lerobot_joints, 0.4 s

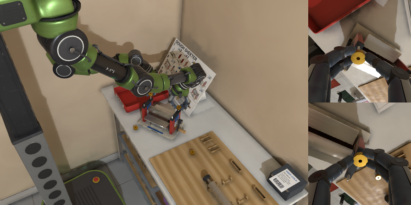R joints -3 37 42 25 -110 39, 605 -153 162, 0 0 -100, 82 -57 0, 17, tips 0 -18 144, 12 14 146, -12 17 146. L joints -23 7 89 12 -56 161, 532 4 178, 2 -1 -100, 77 -63 2, 16, tips 0 17 145, 12 -15 146, -12 -18 147. Torso joints 831. Base. Camera -94 -996 1223, 39 61 -69, 84 -55 0
{"right_j1.pos": -2.7, "right_j2.pos": 36.6, "right_j3.pos": 41.5, "right_j4.pos": 24.8, "right_j5.pos": -110.0, "right_j6.pos": 39.3, "right_grip.pos": 13, "right_thumb_x.pos": 0.0, "right_thumb_y.pos": -18.1, "right_thumb_z.pos": 144.4, "right_index_x.pos": 11.5, "right_index_y.pos": 14.1, "right_index_z.pos": 145.6, "right_middle_x.pos": -11.5, "right_middle_y.pos": 17.0, "right_middle_z.pos": 145.9, "left_j1.pos": -23.5, "left_j2.pos": 6.6, "left_j3.pos": 89.2, "left_j4.pos": 12.4, "left_j5.pos": -56.2, "left_j6.pos": 160.9, "left_grip.pos": 13, "left_thumb_x.pos": 0.0, "left_thumb_y.pos": 16.8, "left_thumb_z.pos": 145.0, "left_index_x.pos": 11.5, "left_index_y.pos": -15.4, "left_index_z.pos": 145.7, "left_middle_x.pos": -11.5, "left_middle_y.pos": -18.1, "left_middle_z.pos": 146.8, "t1.pos": 830.5, "forward.pos": 0.0, "left.pos": 0.0, "turn_left.pos": 0.0}

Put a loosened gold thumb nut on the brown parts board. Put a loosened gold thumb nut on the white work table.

{"right_j1.pos": 0.3, "right_j2.pos": 27.3, "right_j3.pos": 60.0, "right_j4.pos": 29.0, "right_j5.pos": -110.0, "right_j6.pos": 54.5, "right_grip.pos": 1, "right_thumb_x.pos": 0.0, "right_thumb_y.pos": -5.1, "right_thumb_z.pos": 139.1, "right_index_x.pos": 11.5, "right_index_y.pos": 5.8, "right_index_z.pos": 142.5, "right_middle_x.pos": -11.5, "right_middle_y.pos": 7.6, "right_middle_z.pos": 142.3, "left_j1.pos": -22.8, "left_j2.pos": -0.4, "left_j3.pos": 95.4, "left_j4.pos": 16.3, "left_j5.pos": -53.0, "left_j6.pos": 156.7, "left_grip.pos": 2, "left_thumb_x.pos": 0.0, "left_thumb_y.pos": 9.8, "left_thumb_z.pos": 143.0, "left_index_x.pos": 11.5, "left_index_y.pos": -11.0, "left_index_z.pos": 144.3, "left_middle_x.pos": -11.5, "left_middle_y.pos": -8.6, "left_middle_z.pos": 143.3, "t1.pos": 830.5, "forward.pos": 0.0, "left.pos": 0.0, "turn_left.pos": 0.0}
